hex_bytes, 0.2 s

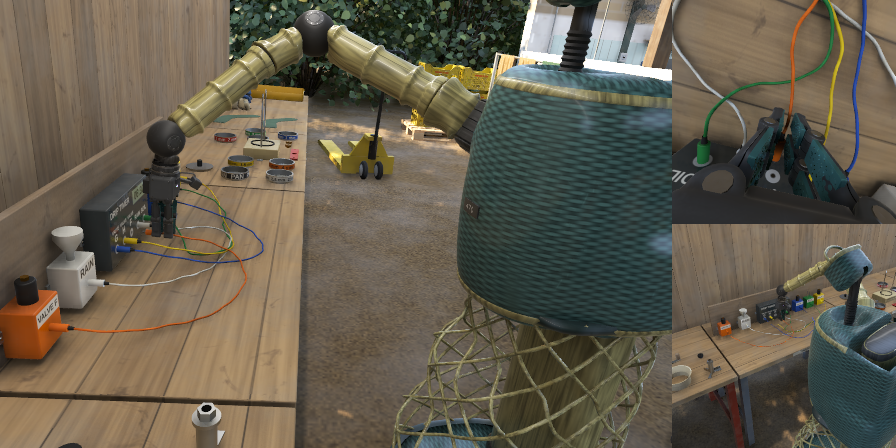R -390 513 1163, -6 100 -1, 4 -1 -100, 12. Base. Camera 575, 3 37 93, 100 -9 0

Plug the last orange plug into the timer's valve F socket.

7A181880D800800800FF6800800800
